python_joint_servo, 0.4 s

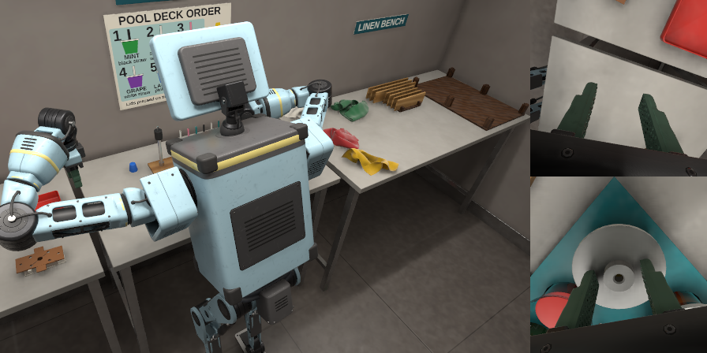R joints 122 57 -110 131 88 -78 111, 367 -236 96, 1 0 -100, -62 -79 0, 46. L joints 143 85 -97 124 -73 109 -44, 331 409 265, 0 0 -100, 100 6 0, 46. Torso joints 457. Base. Camera -707 514 1086, 59 -49 -64, -58 -81 9
right.servo_j([2.138, 0.990, -1.923, 2.284, 1.539, -1.364, 1.940])
right.gripper.move(0.046)
left.servo_j([2.488, 1.480, -1.684, 2.168, -1.268, 1.905, -0.773])
left.gripper.move(0.046)
torso.move(0.457)
base.move(0.000, 0.000, 0.000)

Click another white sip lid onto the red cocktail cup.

right.servo_j([2.212, 0.971, -1.902, 2.200, 1.643, -1.402, 1.851])
left.servo_j([2.486, 1.480, -1.685, 2.167, -1.269, 1.903, -0.775])
